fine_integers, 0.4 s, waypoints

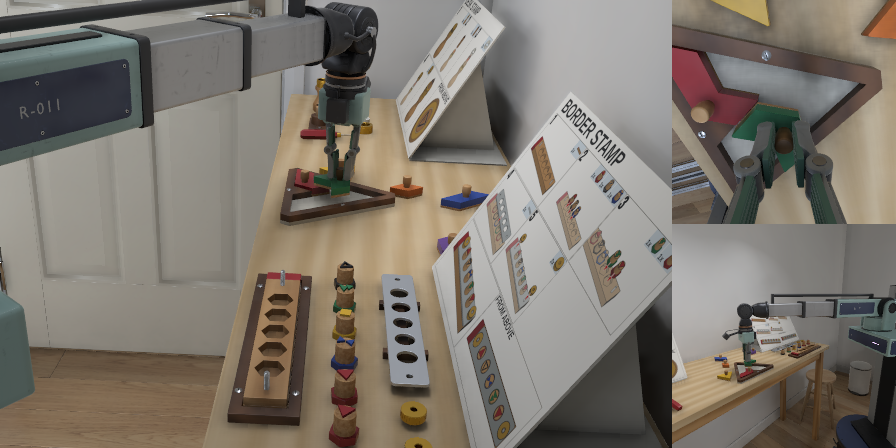R 803 77 62, 0 0 -100, 41 -91 0, 13. Base. Camera -107 -670 502, 70 58 -42, 65 -75 5
80254,7749,6222,30710,6510,62,1330,0,0,0

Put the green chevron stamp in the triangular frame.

80192,7659,5438,30710,6517,58,46,-1,7,-1
